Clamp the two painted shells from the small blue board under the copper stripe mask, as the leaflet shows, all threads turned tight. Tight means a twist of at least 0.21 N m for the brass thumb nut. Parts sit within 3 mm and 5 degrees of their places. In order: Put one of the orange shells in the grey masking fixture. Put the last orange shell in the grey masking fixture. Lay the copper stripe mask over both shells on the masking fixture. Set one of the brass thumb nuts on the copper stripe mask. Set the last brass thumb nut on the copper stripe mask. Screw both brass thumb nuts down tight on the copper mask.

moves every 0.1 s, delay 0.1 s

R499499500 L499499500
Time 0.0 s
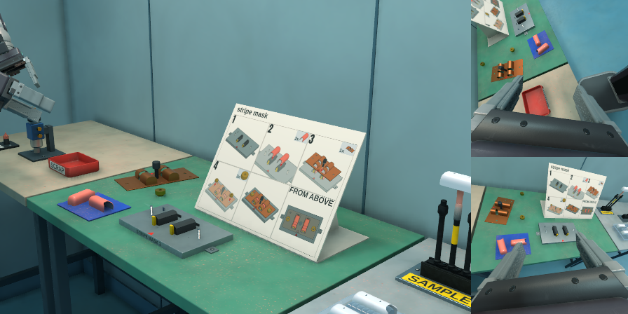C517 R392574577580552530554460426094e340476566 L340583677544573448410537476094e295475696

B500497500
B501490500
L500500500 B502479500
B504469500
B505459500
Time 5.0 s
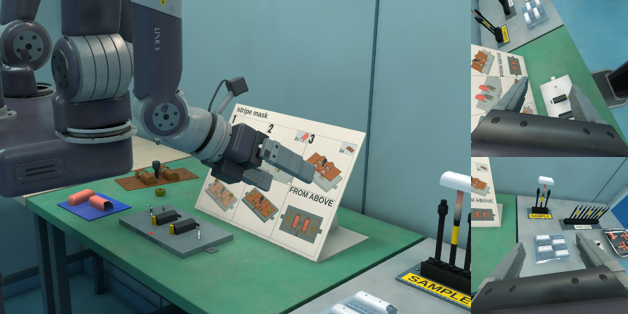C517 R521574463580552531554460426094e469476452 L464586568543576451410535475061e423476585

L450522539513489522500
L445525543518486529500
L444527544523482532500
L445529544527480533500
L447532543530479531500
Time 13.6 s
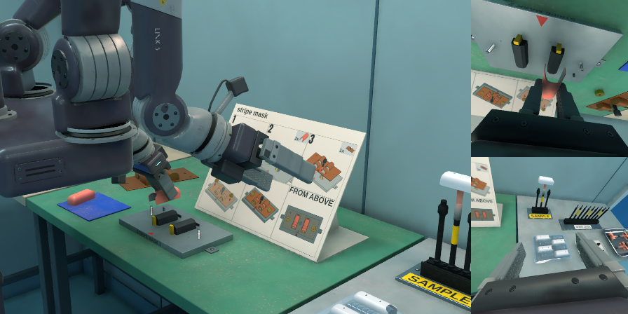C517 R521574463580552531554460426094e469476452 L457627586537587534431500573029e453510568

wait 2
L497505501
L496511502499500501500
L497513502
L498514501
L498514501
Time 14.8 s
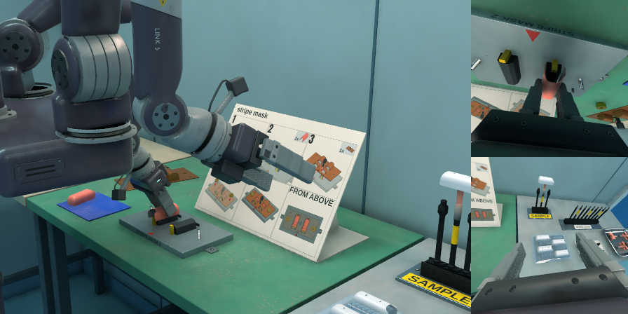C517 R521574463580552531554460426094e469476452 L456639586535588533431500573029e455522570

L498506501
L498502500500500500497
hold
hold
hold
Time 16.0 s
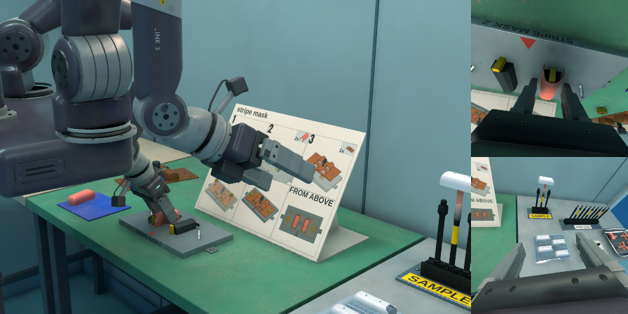C517 R521574463580552531554460426094e469476452 L456642586535588533432500573045e456525570

L494475500499496498500
L492467506496488495500
Re499500500 L489467514491478492500e490467519
L486475523488468489500
L484483528486462487505
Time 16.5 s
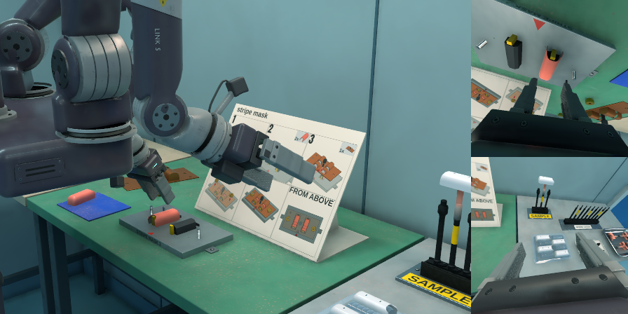C517 R521574463580552531554460426094e469476452 L453629588535588533420509560045e452512573

L482489529486460486500
L480491527486460486500
L478493525487460485500
L476494523487460485500
L475496522487460486500
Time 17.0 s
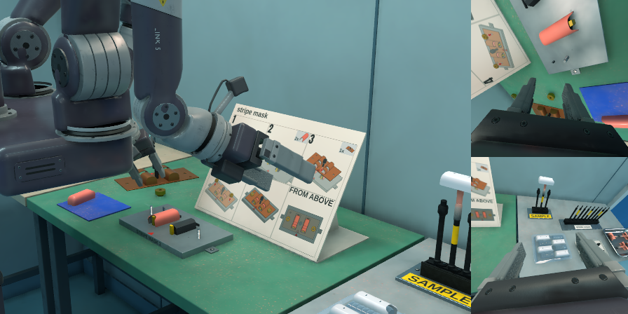C517 R521574463580552531554460426094e469476452 L444623603532588534409538487050e441505593

L473497521487460486500
L471498519488461485500
L469499518488460485500
L467500516488460486500
L465501515489460486500
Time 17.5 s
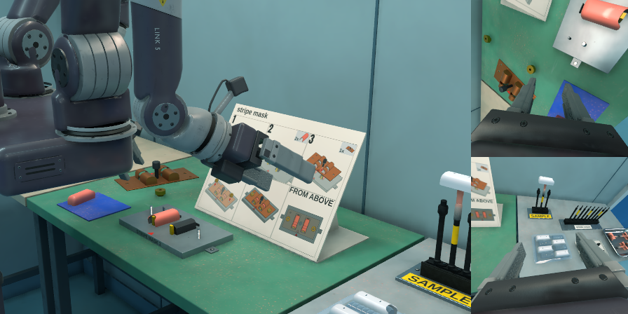C517 R521574463580552531554460426094e469476452 L430621613530589535456546423050e425504609

L464503514489460485500
L462504513489460485500
L460505511489460486500
L458507509490460486500
L457509508490461485500
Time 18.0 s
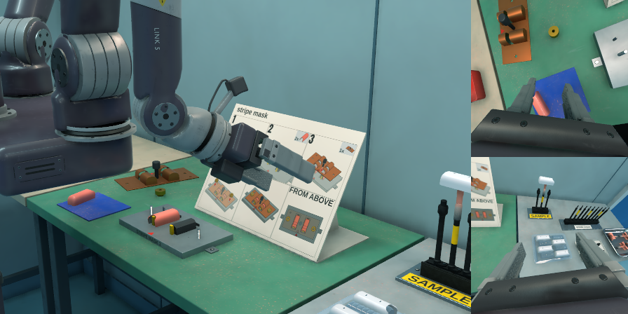C517 R521574463580552531554460426094e469476452 L411623621526589537533527410050e400506621

L458512507491463486500
L461517505492468489500
L472519504495477492500
L487519504497488496500
L498514503
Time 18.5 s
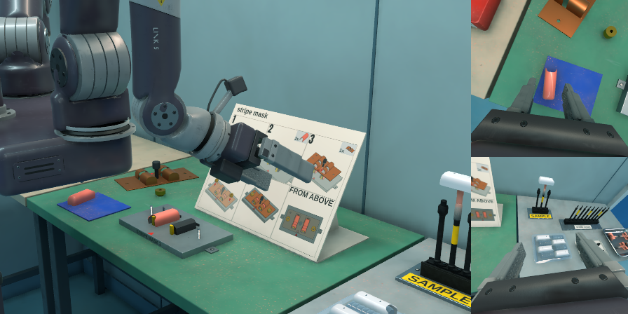C517 R521574463580552531554460426094e469476452 L392631625524589538583501444050e372514625

hold
hold
hold
hold
L500500500
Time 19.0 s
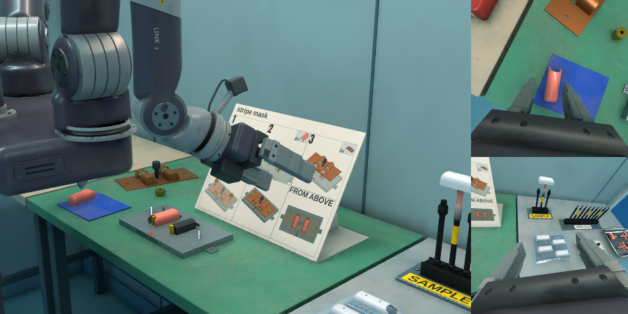C517 R521574463580552530554460426094e469476452 L391635626524590537585500447050e372517626

L501501500
L504505499
L508509498500499500500
L508516500
L506520502
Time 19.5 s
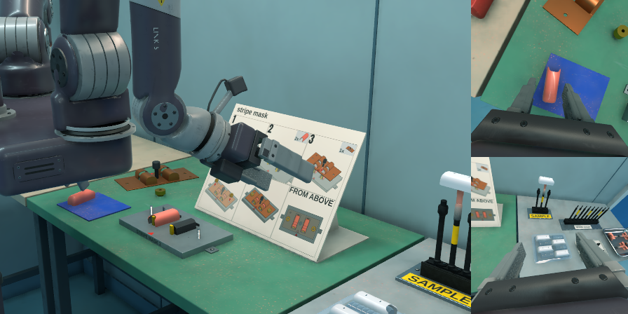C517 R521574463580552530554460426094e469476452 L393638625523590538585500448050e376522627

L503518503
L502513502
L501507501
hold
hold
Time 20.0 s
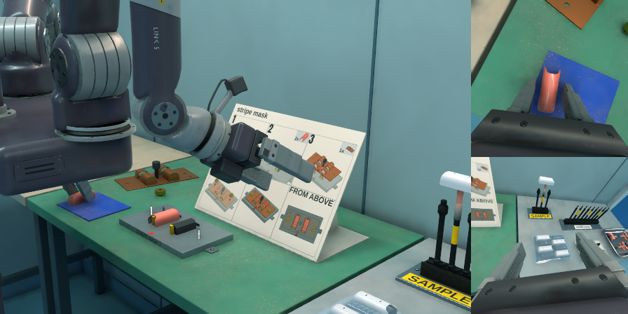C517 R521574463580552530554460426094e469476452 L395645627523590538585500448050e378528628

L500499499500500500477
hold
hold
hold
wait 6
L501489500
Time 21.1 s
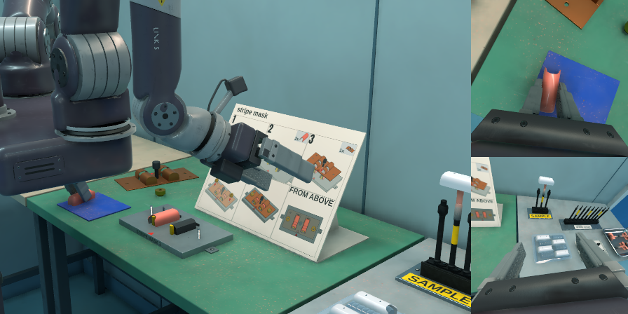C517 R521574463580552530554460426094e469476452 L395645626523590538585500448029e377528628

L501478499500501502500
L505468495499506507500
L511463491497512513500
L520467486497523518500
L528475480497532520500
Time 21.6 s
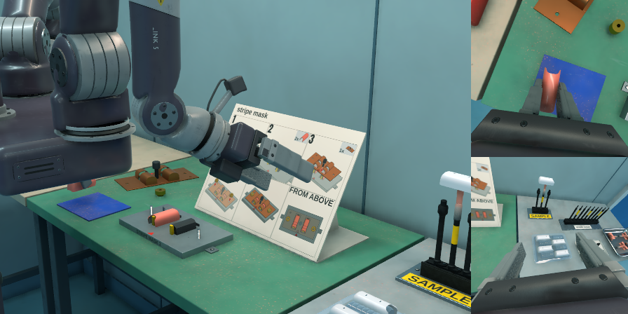C517 R521574463580552530554460426094e469476452 L397633624517592534580507440029e386514626

L533482478498538517500
L534487478498541512500
L534490477496542509500
L533493477494541508500
L533494477493541508500
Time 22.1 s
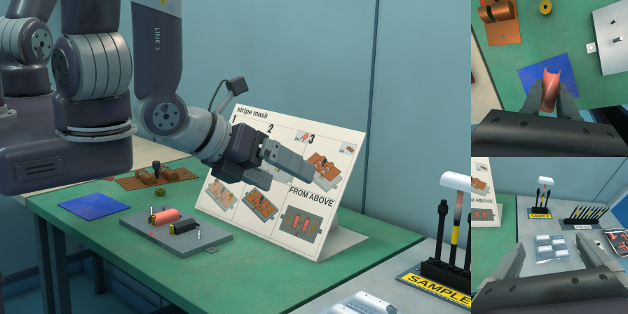C517 R521574463580552530554460426094e469476452 L412623613510597523520521404029e414500616

L533495476492542509500
L532496476491542509500
L532497477491542509500
L531499477491541509500
L530499477490542509500
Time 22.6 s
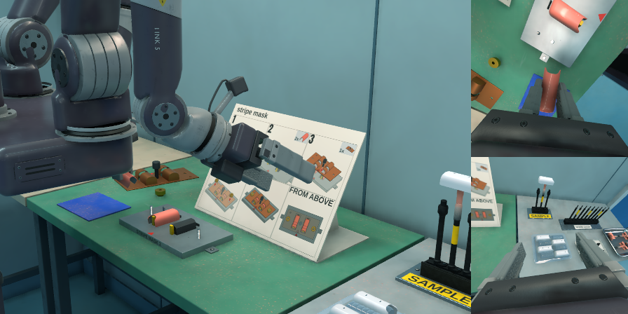C517 R521574463580552530554460426094e469476452 L429621600503600504445504416029e432494602

L529500478490542509500
L528501479490541509500
L528502480490541507500
L530503479490541506500
L531504479490542504500
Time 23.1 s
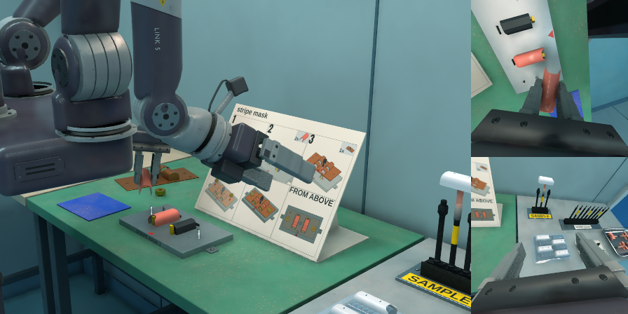C517 R521574463580552530554460426094e469476452 L445621587483598492404481478029e447496589

L531506479489541502500
L531509479485540499500
L530511479481538497500
L526514481477531497500
L520516485477523498500
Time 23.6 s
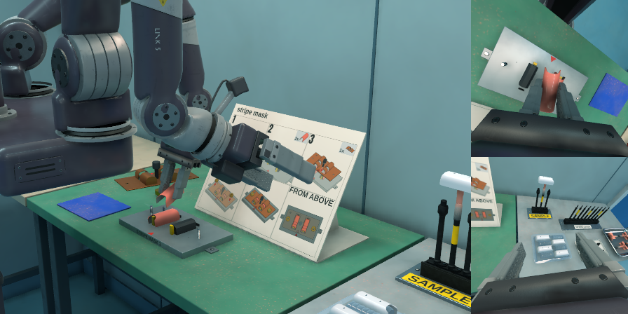C517 R522574463580552530554460426094e469476452 L462626574471594484420485559029e458507579

L512518491483514498500
L504518496491506498500
L500511499
L499503500499500499500
hold
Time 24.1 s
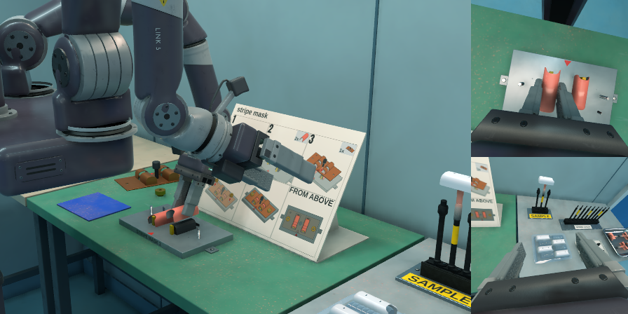C517 R522574463580552530554460426094e469476452 L467633570467590470432500573029e460517581

L499500501
L499501501
L498505501501500500500
L497510501501500501500
L498513501
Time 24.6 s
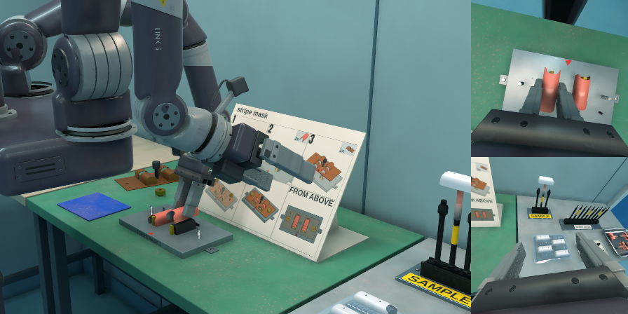C517 R522574463580552530554460426094e469476452 L467635570468590470432500573029e461518581

L499514501
L499513500
L499511500
L498507500
L499502500500500499497
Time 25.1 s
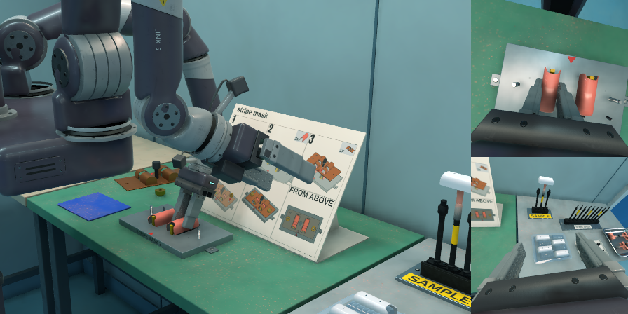C517 R522574463580552530554460426094e469476452 L466642571467589470432499573029e462525581

hold
hold
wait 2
L499500500500499500516
hold
hold
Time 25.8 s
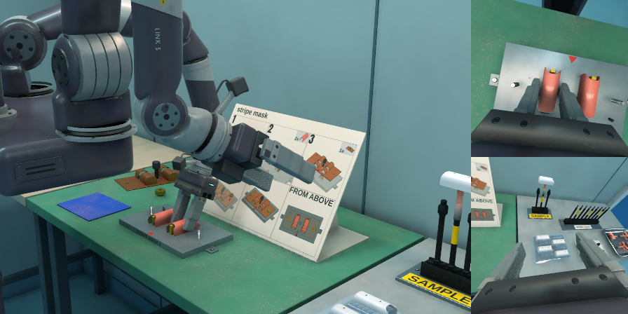C517 R522574463580552531554460426094e469476452 L466642570467589470432499573045e462526581

hold
L499494501
L501485503
L502475507501502499500
L501466513501505498500
L497462526501511496500
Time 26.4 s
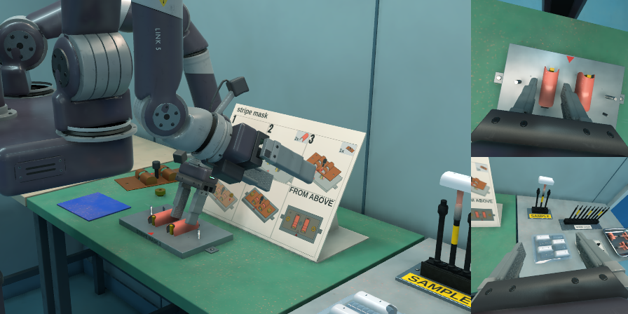C517 R522574463580552531554460426094e469476452 L467637572468590471432500574045e461520582

L491465542501520494500
L485472553502528492505
L482479558503532492500
L480485560504535493500
L479489561505536495500
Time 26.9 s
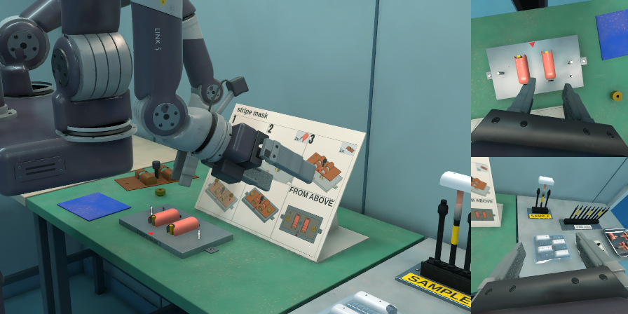C517 R521574463580552531554460426094e469476452 L463621594471594484465505594050e452504590

L477491561505536496500
L477493563505537498500
L477496563506537500500
L477498563506537502500
L477500562507536503500
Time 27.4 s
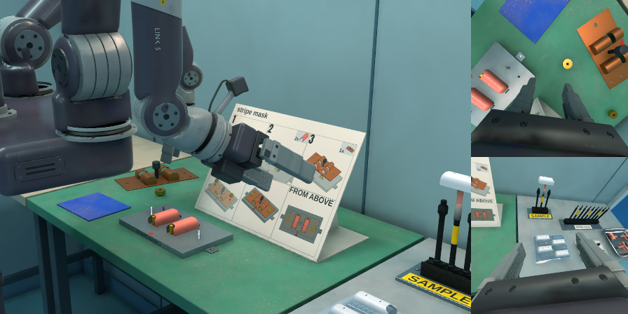C517 R521574463580552531554460426094e469476452 L453617627476597509531499595050e442499602

L477502561507535505500
L476506560507535507500
L476509560507534508500
L479513554507529508500
L483518544506523507500
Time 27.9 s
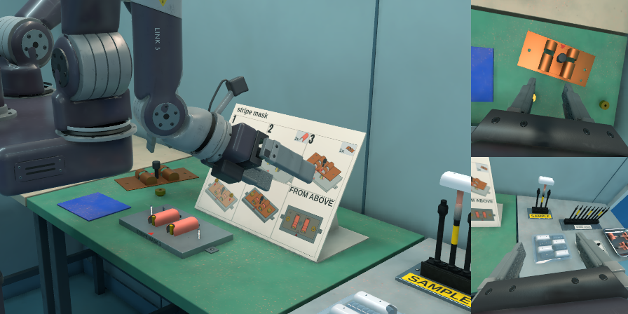C517 R521574463580552531554460426094e469476452 L443619659481593532582497558050e433504615

L488520530504515505500
L493518516503507502500
L497513506
L499506501
hold
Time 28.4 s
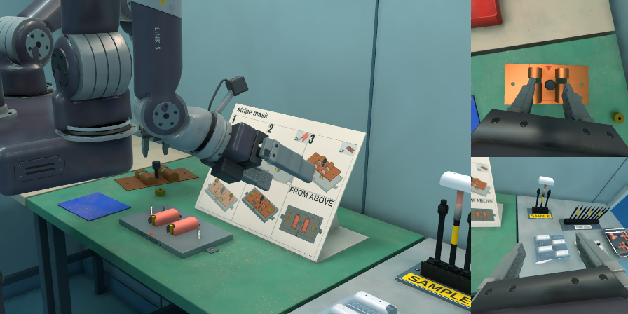C517 R521574463580552530554460426094e469476452 L438629673483589542593500537050e429516622

L500499500
hold
L500503501
L501508502
L501514502
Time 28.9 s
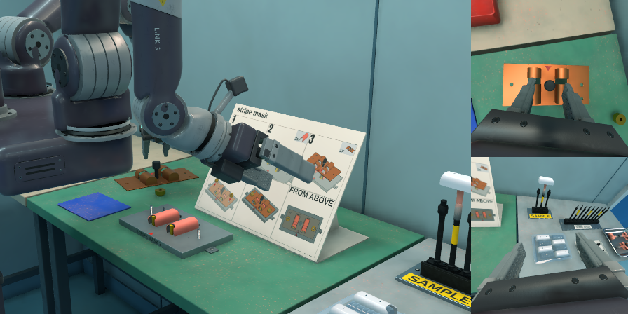C517 R521574463580552530554460426094e469476452 L438630674484589542593500537050e429517622

L499519503500501500500
L498519504
L498515503
L498509501
hold
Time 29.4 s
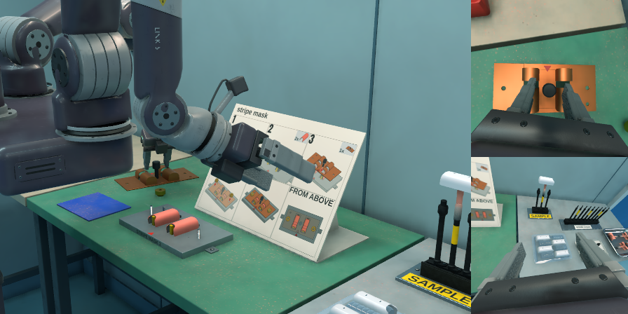C517 R521574463580552530554460426094e469476452 L438639675484589542593500536050e429525623

hold
hold
L499499500500500500460
L499499500500500500460
L499499500500500500460
L499499500500500500477
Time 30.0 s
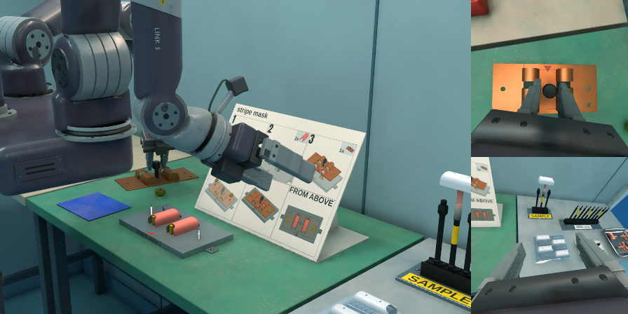C517 R521574463580552530554460426094e469476452 L438639675484589542593500536023e429526624

hold
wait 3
L499489500
L499476499500499500500
L501460494501497500500
L503451485501493500500
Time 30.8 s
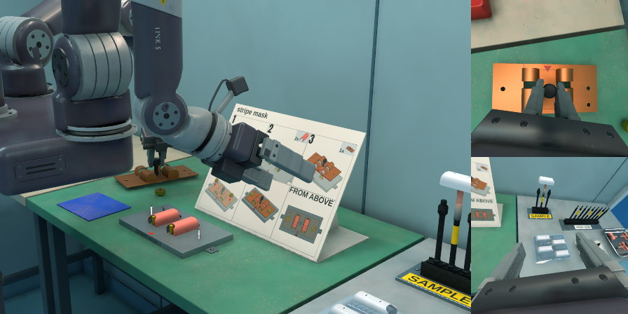C517 R522574464580552530554460426094e469476452 L438636675484590541593500537023e429522623

L507455471500485500500
L510466458500478500500
L512476451500474500500
L513483450500474500500
L513487450500474499500
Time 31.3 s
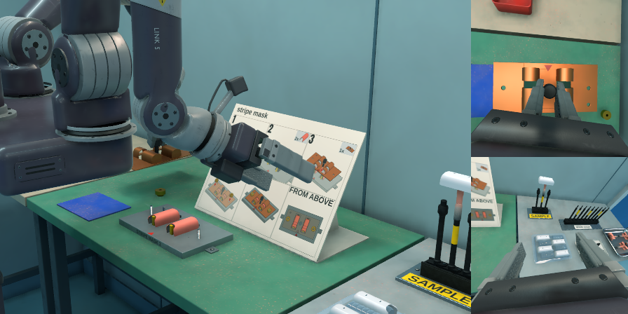C517 R521574463580552530554460426094e469476452 L441617659471589535578500563023e435504613

L511490449500474499500
L511492449500474500500
L512494448500474500500
L513495449500474499500
L513497449500474499500
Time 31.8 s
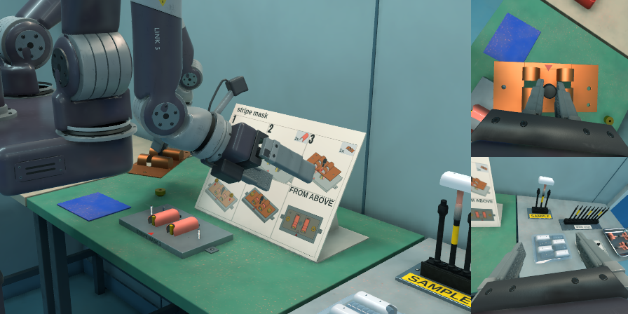C517 R521574463580552530554460426094e469476452 L447612632458589518539500592023e443500601

L513498449499474500500
L513500449499474500500
L513502449500474500500
L513503449500474500500
L514506449499474500500
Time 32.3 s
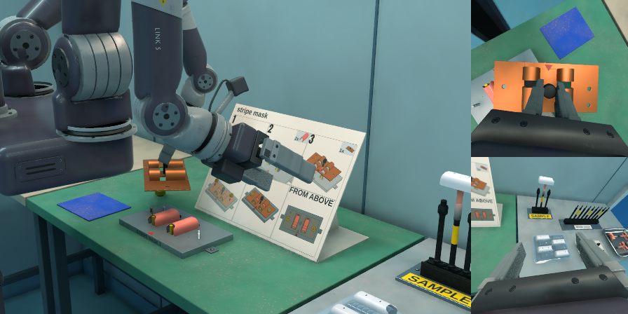C517 R522574463580552530554460426094e469476452 L453613605455589497492499600023e449500592

L514509449499474499500
L513515454500476499500
Re499500500 L511520461500479500500e515515489
L507520475500487500500
L503517490500495500500
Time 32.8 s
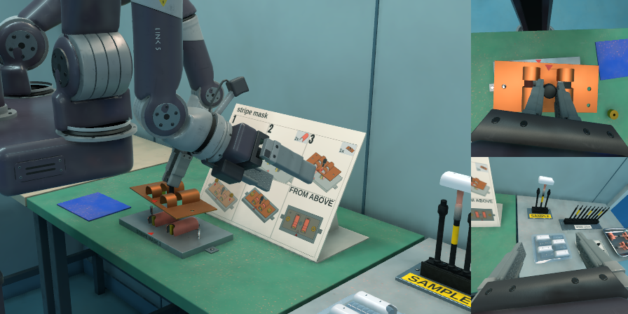C517 R522574463580552531554460426094e469476452 L459621580461589478450499586023e455506584

L500509498
hold
L498498500
hold
L499498499500499500500
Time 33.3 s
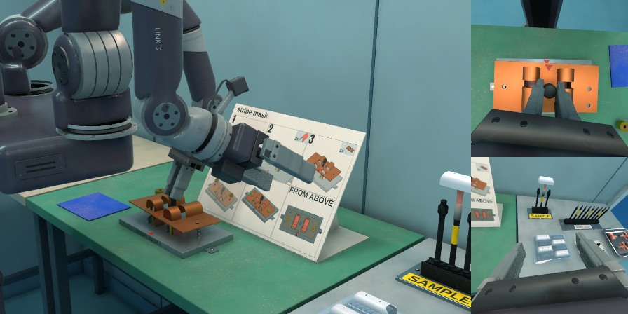C517 R522574463580552530554460426094e469476452 L460626578462590476446499584023e457510583

L499500499500498498500
L499502499500497496500
L498503500501497497500
L498503501
L499503500
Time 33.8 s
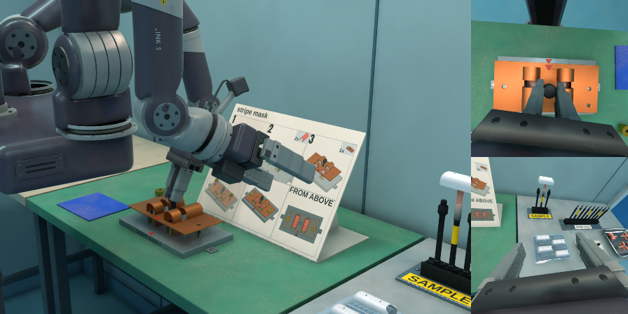C517 R522574463580552531554460426094e469476452 L460628577467591476443501582023e457510584

L500503500
L500503500
L499504500
L498503501
L498503501
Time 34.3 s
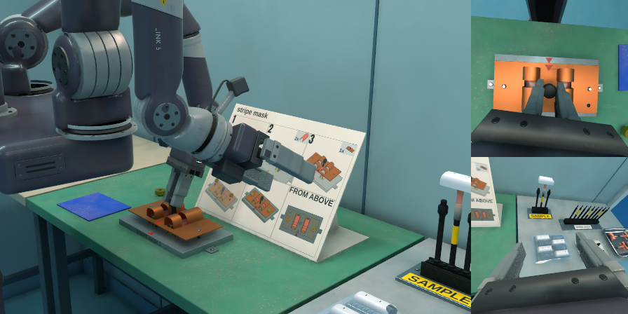C517 R522574463580552530554460426094e469476452 L460631577466591476442500582023e457513584

L499503500
L499503500
L499503500
L499503500
L499503500
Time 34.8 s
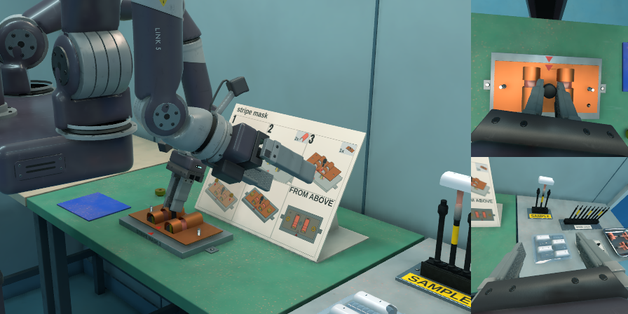C517 R522574463580552530554460426094e469476452 L460634577466591476442501582023e458515584

L499502500
hold
L499498500
hold
hold
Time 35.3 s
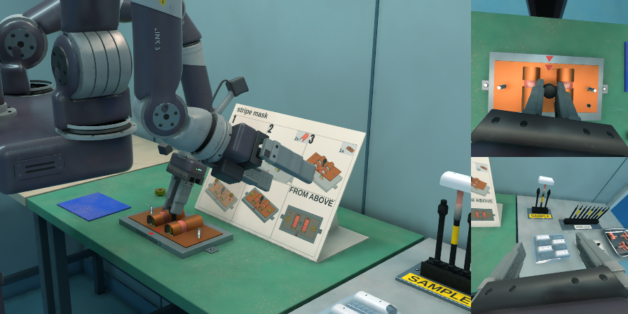C517 R522574463580552530554460426094e469476452 L460635577466591476442501582023e458517584

hold
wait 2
L499499500500500499522
hold
hold
L498500501
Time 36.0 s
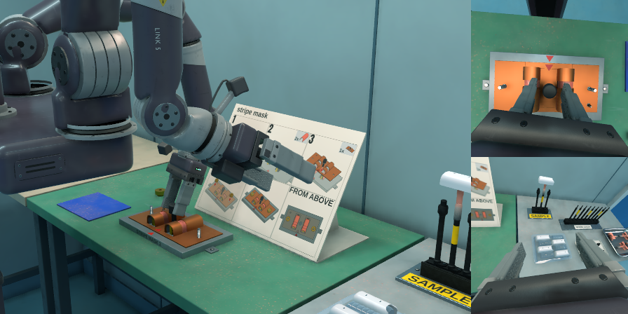C517 R522574463580552530554460426094e469476452 L460635577467591476443501582045e458516584

L499496501
L501487502
L502476507501497500500
L502469515505491500500
L502469527509481499500
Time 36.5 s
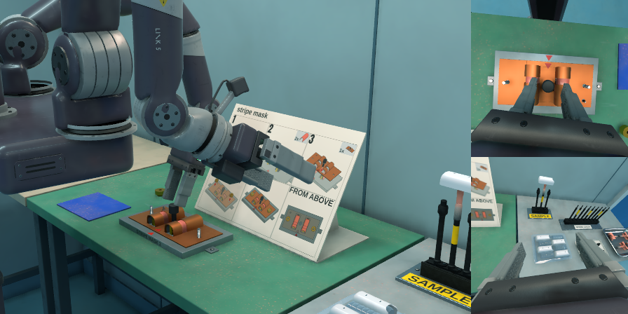C517 R522574463580552531554460426094e469476452 L462626580469592477438499578045e456508585

L500475538514471497500
L499483545516464496505
L500489548515461495500
L502492548514459493500
L503495547513459492500
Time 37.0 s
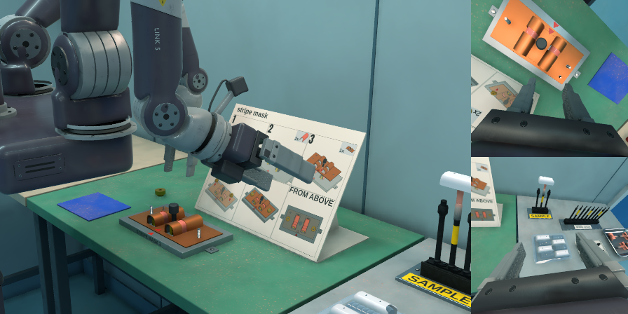C517 R521574463580552531554460426094e469476452 L463618600487598486405492531050e447498593

L503496547511459491500
L504497548508459490500
L506499548506459489500
L507500547505459487500
L508501547504459486500
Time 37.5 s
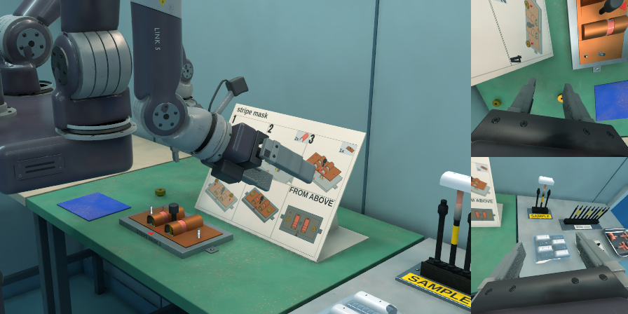C517 R521574463580552531554460426094e469476452 L467617625510600500411509456050e439497604

L508502547501460485500
L509504548499461484500
L511505548498461482500
L513507548496461481500
L514508548494462480500
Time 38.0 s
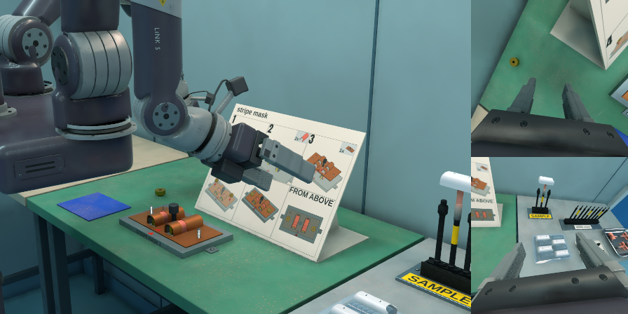C517 R521574463580552531554460426094e469476452 L473619650533593514469525408050e431505613

L516511548492463479500
L519515548491464477500
L520519544491469479500
L518524537492476483500
L515525525495484488500
